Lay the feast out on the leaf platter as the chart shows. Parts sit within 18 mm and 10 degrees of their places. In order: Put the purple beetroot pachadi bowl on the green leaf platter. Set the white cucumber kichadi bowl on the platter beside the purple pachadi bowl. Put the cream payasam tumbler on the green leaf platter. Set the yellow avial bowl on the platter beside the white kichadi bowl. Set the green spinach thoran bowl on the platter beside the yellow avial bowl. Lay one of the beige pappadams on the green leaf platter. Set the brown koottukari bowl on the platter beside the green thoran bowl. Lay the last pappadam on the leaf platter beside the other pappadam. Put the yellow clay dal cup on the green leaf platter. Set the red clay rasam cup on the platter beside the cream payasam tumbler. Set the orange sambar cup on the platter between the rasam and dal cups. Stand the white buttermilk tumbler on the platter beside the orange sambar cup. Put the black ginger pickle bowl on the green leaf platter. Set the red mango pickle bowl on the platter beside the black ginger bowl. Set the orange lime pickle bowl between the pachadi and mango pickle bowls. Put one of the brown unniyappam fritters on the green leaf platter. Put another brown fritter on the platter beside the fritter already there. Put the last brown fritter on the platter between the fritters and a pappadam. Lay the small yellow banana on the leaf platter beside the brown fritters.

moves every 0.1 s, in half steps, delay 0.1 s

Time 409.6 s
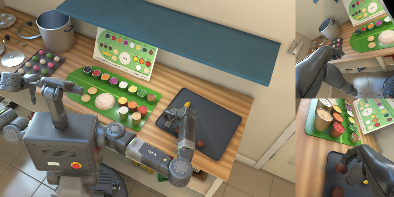C553 R536812445500600502446498584028t515524624i524568625m507567625r490542559l478540553e536758350 L376745442500600500494500400096t515512623i521394624m504394625r487393622l472396602e299715437

hold
R493494504
R485486510
R465478523
R444474535t500505499i499497499m500497499e514500522
R424470548e522500541
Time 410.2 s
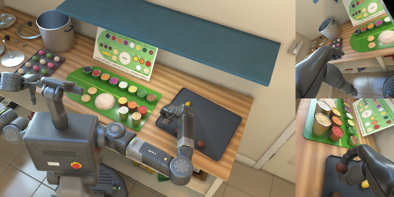C553 R531809448500600502446498584028t516524624i524568625m507567625r490542559l478540553e537758352 L376745442500600500494500400096t515512623i521394624m504394625r487393622l472396602e299715437

R412468556e527500551
R405474560
R401480560
R401488560
R401494560
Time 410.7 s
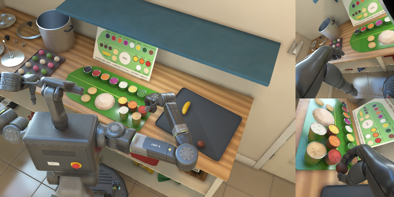C553 R511803460500600501446499584028t515524624i523567625m507567625r490542559l478540553e544757366 L376745442500600500494500400096t515512623i521394624m504394625r487393622l472396602e299715437

R401498560
R401498557500502500500
R400498558
R400498558501502502500
R400498558e481524637
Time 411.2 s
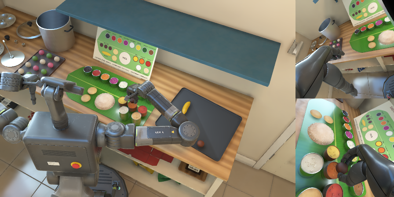C553 R486803476500600501446499584028t515525624i523567625m507567625r490542559l478540553e550762397 L376745442500600500494500400096t515512623i521394624m504394625r487393622l472396602e299715437

R399498557e470518634
R400498556
R400498554500502500500
R400498554
R399498552
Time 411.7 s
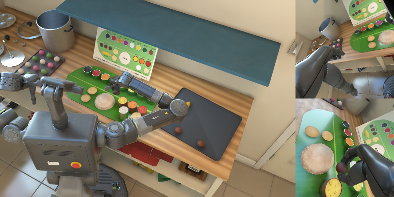C553 R458803492499600501447499585028t515525624i523567625m507567625r490542559l478540553e541768432 L376746443500600500494500400096t515512623i521394624m504394625r487393622l472396602e299715437

R399498552e422502601
R399498552e418498592
R399496552e413498583
R399498549e408500574
R399498549e405498564
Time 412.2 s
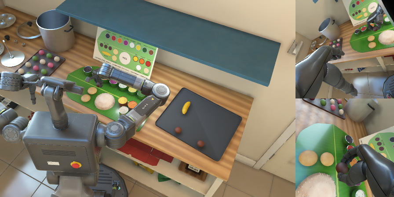C553 R432803507500600500447499585028t515525624i523567625m507567625r490542559l478540553e521769458 L375746443500600500494500400096t515512623i521394624m504394625r487393622l472396602e299716437

R399500549e401498557
R400502551e401498548
R401510548
R403520547503502501500
R405532547
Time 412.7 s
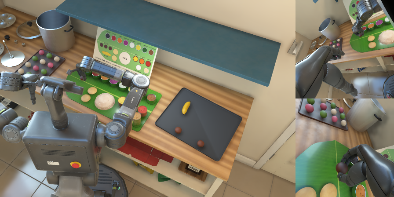C553 R408804519500600500447500585028t515525624i523567625m507567625r490542559l478540553e495768472 L375746443500600500494500400096t515512623i521394624m504394625r487393622l472396602e299715437

R417540540
R430546535
R454546525
R474542514e468516499
R489532506
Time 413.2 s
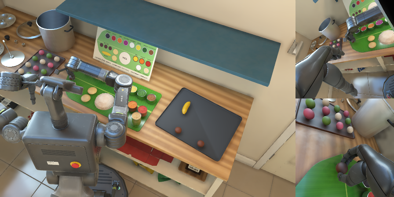C553 R387816529500600501448499585027t515525624i523567625m507567625r490542559l478540553e473773476 L375746443500600500494500400096t515512623i521394624m504394625r487393622l472396602e300715437

R498520501t500504500i500498500
R502512499t500501500i500499500m500499500
R504506500t500499500i500501500m500501500
Rt500499500i500502500m500502500
Rt500498500i500503500m500503500
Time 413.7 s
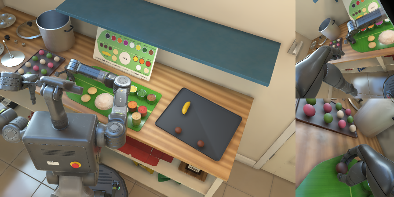C553 R386820530499600501448498585029t515524624i523567625m507567625r490542559l478540553e471775476 L375746443500600500494500400096t515512623i521394624m504394625r487393622l472396602e300715437

Rt500498500i500503500m500503500
Rt500494500i500506500m500507500r500500501l500500501
Rt500493500i500508500m500509500r500499503l500500502
R501496497r500498503l500500503
R503496496r500498503l500500503
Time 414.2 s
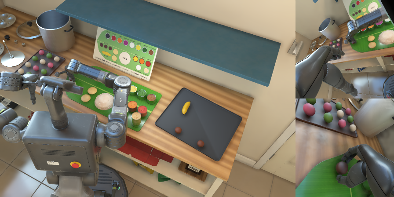C553 R386820530499600501448498585044t515517624i523576625m507576625r490541561l478540555e472776476 L375746443500600500494500400096t515512623i521394624m504394625r487393622l472396602e299715437

R503494494r500499503
Rr500501503l500500502
R503496496r500500502
Rr500501502l501500501
Rr500500501
R501496497l501499501
R501488497
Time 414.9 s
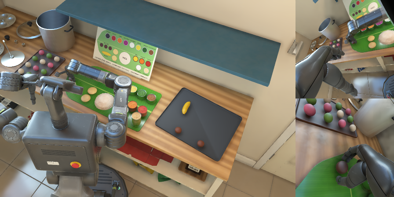C553 R386820530499600502448498585048t515515624i523578625m507579625r490540566l478540558e472775476 L375746443500600500494500400096t515512623i521394624m504394625r487393622l472396602e299715437

R503476496
R512460493l500499501
R525450487t500498500i500502500m499502500
R549444476
R570446465
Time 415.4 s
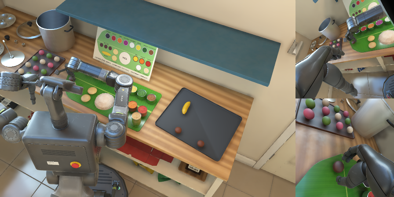C553 R388813528499600502448498585049t515515624i523578625m507579625r490540566l479539560e475772476 L375746443500600500494500400096t515512623i521394624m504394625r487393622l472396602e299715437

R590456456498502501500e593478487
R601470448
R608484447
R607492445499500498500
R607498445499502498500
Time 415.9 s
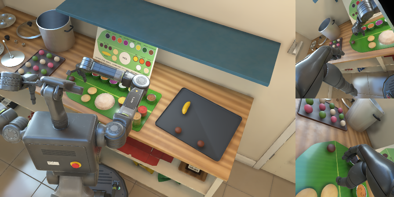C553 R408804519499600502449498586052t515513624i523580625m506580625r490540566l478539560e498769471 L375746443500600500494500400096t515512623i521394624m504394625r487393622l472396602e299716437

R608500442e602500441
R608500442e601498430
R606498443e597496423
R608500442
R605500442
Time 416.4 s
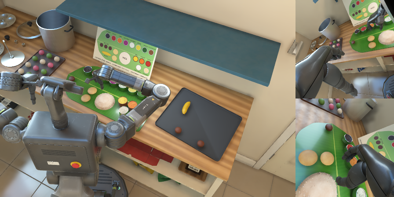C553 R437803503499600502450498586052t515513624i523580625m506580625r490540566l478539560e524769455 L375746443500600500494500400096t515512623i521394624m504394625r487393622l472396602e299715437

R603498443498502501500
R603498443
R605498442
R603498443499500498500
R603498443
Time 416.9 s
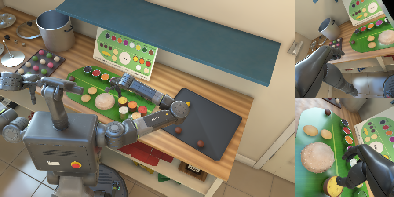C553 R464804488499600501451498587052t515513624i523580625m506580625r490540566l478539560e544768426 L376746443500600500494500400096t515512623i521394624m504394625r487393622l472396602e299716437

R600500442
R602498441500502500500
R600498442
R603498443
R603500443e478476374
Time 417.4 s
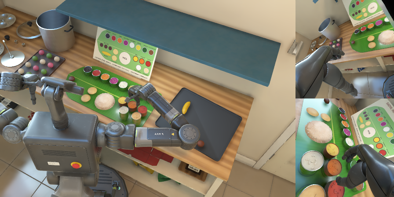C553 R491804473499600502451498587052t515513624i523580625m506580625r490540566l478539560e550761389 L376746442500600500494500400096t515512623i521394624m504394625r487393622l472396602e299716437

R601500443497502499500e473486390
R600502442e468492402
R600506442e466494411
R599510440e466502423
R600510442
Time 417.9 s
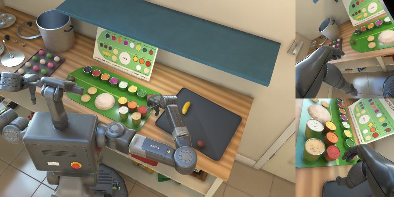C553 R517804457499600501452499588052t515513624i523580625m506580625r490540566l478539560e542757360 L376746442500600500494500400096t515512623i521394624m504394625r487393622l472396602e299716437

R599512440499500498500
R596514442
R589514446
R574512456500502500500
R555510468
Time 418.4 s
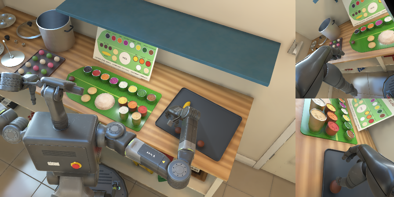C553 R542808441499600501453498588052t515513624i523580625m506580625r490540566l478539560e535758348 L376745442500600500494500400096t515512623i521394624m504394625r487393622l472396602e299715437

R532508483
R514504492
R504500500
R501498502499500498500
hold
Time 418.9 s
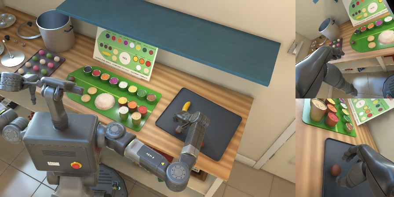C553 R550810436499600502453498588052t515513624i523580625m506580625r490540566l478539560e533759346 L376745442500600500494500400096t515512623i521394624m504394625r487393622l472396602e299716437

hold
hold
hold
R496500505
R495500507
hold
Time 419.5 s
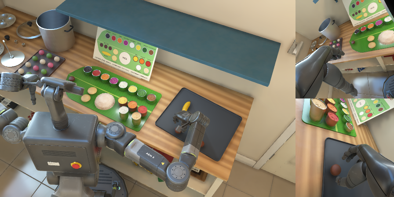C553 R550810436499600501453499588052t515513624i523580625m506580625r490540566l478539560e534759346 L376745442500600500494500400096t515512623i521394624m504394625r487393622l472396602e299715437

hold
hold
R498508501
R497520499
R496532500
R496538502t500503500i500497500m500497500
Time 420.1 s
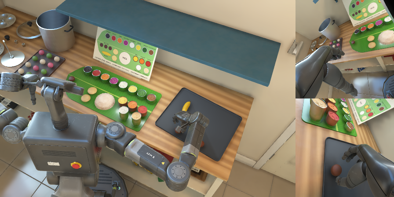C553 R550812436499600501453499588052t515513624i523580625m506580625r490540566l478539560e534759346 L376745442500600500494500400096t515512623i521394624m504394625r487393622l472396602e299715437

R496536502t500509500i500492500m500492500
R499526503t500512500i500488500m500488500
R499514503t500511500i500489500m500489500
Rt500503500i500499500m500499500r500500499l500500499
Rt500504499i500499499m500500499r500500497l501500497
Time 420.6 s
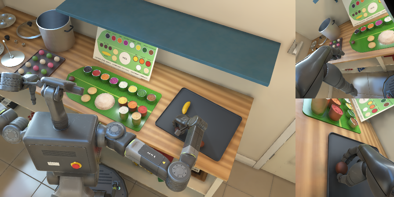C553 R550820437499600501453498588032t515523624i524570626m506570625r490540566l478539560e534760347 L376745442500600500494500400096t515512623i521394624m504394625r487393622l472396602e299715437

Rt500507498i500497499m500498499
Rt500506499i500495499r500500497
Rr500500497l501500497
hold
R498498501r500501498l500501498
R498494501t501505499r500501498
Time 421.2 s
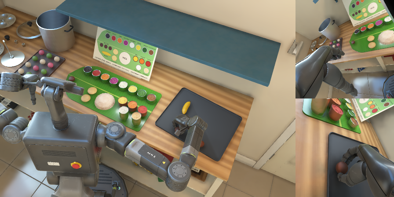C553 R550820437499600501453499588030t515525624i524569625m506569625r490540562l479539556e534760347 L376745442500600500494500400096t515512623i521394624m504394625r487393622l472396602e299715437

R498488501
R496476502r500501499l500501499
R497468504
R499464503
R498466501e499504498
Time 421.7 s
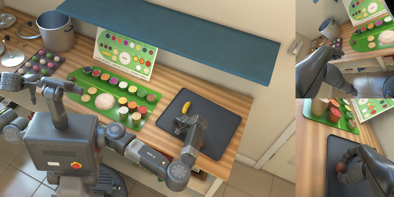C553 R550817436499600501453499588029t515525624i524569625m506569625r490541560l479540554e534760346 L376745442500600500494500400096t515512623i521394624m504394625r487393622l472396602e299715437

R498478501
hold
R499498503
hold
hold
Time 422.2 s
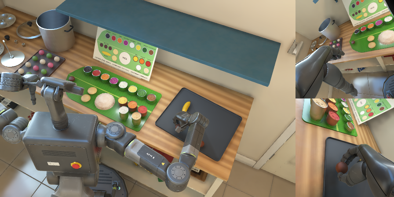C553 R550812436499600501453499588028t515525624i524569625m506568625r490541559l479541554e534760346 L376745442500600500494500400096t515512623i521394624m504394625r487393622l472396602e299715437

R492494506
R484492513
R468486529500504500500
R449482545500506500500
R430478560500508500500
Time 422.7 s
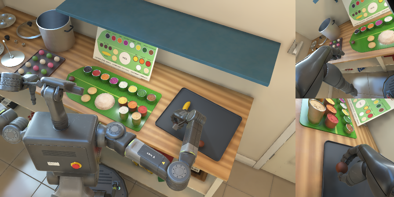C553 R546810440499600501455499589028t515525624i524569625m506568625r490541559l479541554e534759347 L376745442500600500494500400096t515512623i521394624m504394625r487393622l472396602e299715437

R417476569500510500500
R410476573500510500500
R407476572500510500500
R404478572500510500500e532498569
R404482572500512500500e535508581
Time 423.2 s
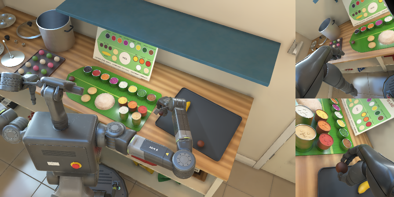C553 R524805458500600501462499593028t515525624i524569625m506568625r490541559l479541554e540755358 L376745442500600500494500400096t515512623i521394624m504394625r487393622l472396602e299715437

R404488570500512500500
R401492569501512502500
R402496566501510502500
R401498565501510502500
R400498563500512500500
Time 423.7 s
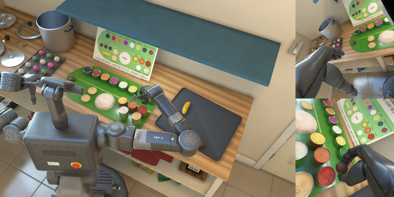C553 R500803476500600501471499596028t515525624i524569625m506568625r490541559l479541554e549759383 L376745442500600500494500400096t515512623i521394624m504394625r487393622l472396602e299715437

R399498561500512500500
R398498559502512499500e478532646
R397498557502512499500
R395498554500510500500
R394498552500510500500
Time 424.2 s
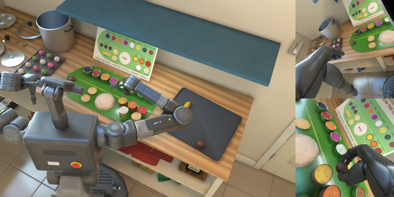C553 R477803490500600501480499598028t515525624i524569625m506568625r490541559l479541554e546768421 L376745443500600500494500400096t515512623i521394624m504394625r487393622l472396602e299715437

R396498551500510500500
R395498549500510500500e416506613
R393498546500510500500e408500604
R392498544502510499500e401500594
R392498544503510501500e397502583
